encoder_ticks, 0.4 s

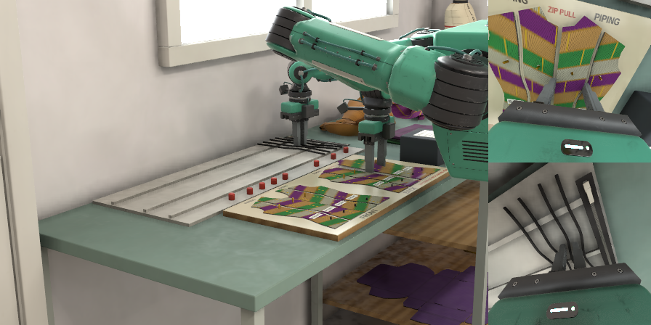R joints 89 43 -98 75 -89 81 -128, 700 -333 27, 0 0 -100, -34 -94 0, 14. L joints 104 -11 -111 98 101 -65 99, 399 -176 28, 1 0 -100, -8 -100 0, 54. Torso joints 503. Base. Camera -311 1580 532, 52 -82 -25, -85 -53 -2
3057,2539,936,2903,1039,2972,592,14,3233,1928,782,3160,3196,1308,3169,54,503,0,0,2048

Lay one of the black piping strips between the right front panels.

3059,2537,934,2903,1036,2975,594,0,3232,1928,781,3159,3196,1308,3169,69,502,0,0,2048
